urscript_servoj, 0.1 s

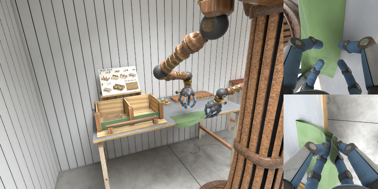R joints 64 46 -135 109 3 -69 -52, 515 -142 27, 47 -1 -88, -61 72 -33, 1, tips 0 -11 180, 12 3 181, 1 10 183, -11 -4 181. L joints 26 57 -100 85 57 -79 -72, 634 13 114, 0 0 -100, 74 67 0, 58, tips 0 38 179, 39 0 179, 0 -39 179, -40 0 179. Torso joints 534. Base. Camera -576 817 683, 92 -27 -30, -30 -95 -7
servoj([1.1185, 0.8111, -2.3601, 1.8982, 0.0513, -1.1999, -0.9151]) # right
rq_move(253) # right
set_thumb([0.000, -0.011, 0.180]) # right
set_index([0.012, 0.003, 0.181]) # right
set_middle([0.001, 0.010, 0.183]) # right
set_ring([-0.011, -0.004, 0.181]) # right
servoj([0.4492, 0.9887, -1.7424, 1.4816, 0.9937, -1.3741, -1.2643]) # left
rq_move(179) # left
set_thumb([0.000, 0.038, 0.179]) # left
set_index([0.039, 0.000, 0.179]) # left
set_middle([0.000, -0.039, 0.179]) # left
set_ring([-0.040, 0.000, 0.179]) # left
set_torso([0.534])
set_base([0.000, 0.000, 0.0000])

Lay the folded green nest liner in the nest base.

rq_move(255) # right
set_thumb([0.000, 0.023, 0.155]) # right
set_index([-0.037, 0.000, 0.139]) # right
set_middle([0.000, -0.041, 0.139]) # right
set_ring([0.037, 0.000, 0.139]) # right
servoj([0.3695, 0.9848, -1.7157, 1.4313, 0.9982, -1.3698, -1.2774]) # left
rq_move(197) # left
set_thumb([0.000, 0.034, 0.177]) # left
set_index([0.034, 0.000, 0.177]) # left
set_middle([0.000, -0.033, 0.177]) # left
set_ring([-0.034, 0.000, 0.177]) # left
set_base([0.000, 0.000, 0.0001])
